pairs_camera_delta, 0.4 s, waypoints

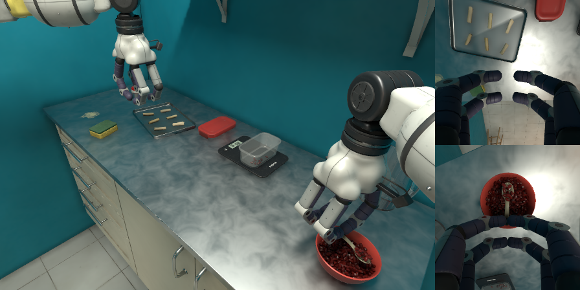R 271 196 632, -4 83 55, -88 24 -41, 0, tips 29 -14 210, 29 12 210, -29 11 210, -29 -11 210. L -286 -165 970, -3 83 55, 70 41 -58, 25, tips 29 26 211, 29 -25 210, -29 -25 210, -29 25 210. Camera 577, 3 -83 -55

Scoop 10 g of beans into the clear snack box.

R: position x=+1 y=-2 z=-2 rotation rx=+0.0 ry=+0.1 rz=-0.1 grip=-1 thumb thumb_x=+0 thumb_y=+2 thumb_z=-1 index index_x=+0 index_y=-3 index_z=-2 middle middle_x=+0 middle_y=-4 middle_z=-1 ring ring_x=+0 ring_y=+4 ring_z=-2 | L: position x=+0 y=+0 z=+0 rotation rx=+0.0 ry=+0.0 rz=-0.1 grip=+1 thumb thumb_x=+0 thumb_y=+0 thumb_z=+0 index index_x=+0 index_y=+0 index_z=+0 middle middle_x=+0 middle_y=-1 middle_z=+0 ring ring_x=+0 ring_y=+1 ring_z=+0
